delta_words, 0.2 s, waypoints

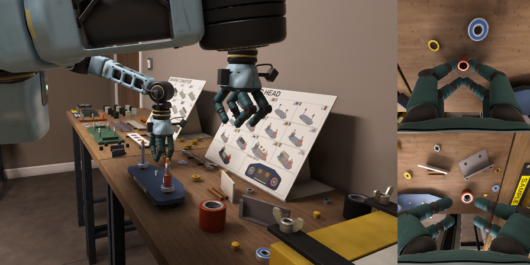R 87 128 640, 0 100 0, 47 0 -88, 31, tips 19 -24 109, 19 23 109, -19 23 109, -19 -23 109. L -117 306 996, 0 100 -1, 47 0 -88, 13, tips 19 14 131, 19 -16 131, -19 -7 128, -19 6 128. Base. Camera 334, 1 21 98, 100 -3 0

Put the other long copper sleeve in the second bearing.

R right 0 close 1t500501500i500500500m500500500r500500500 L up 8 close 13t500491497i500515494m500506498r500494498 B500500500
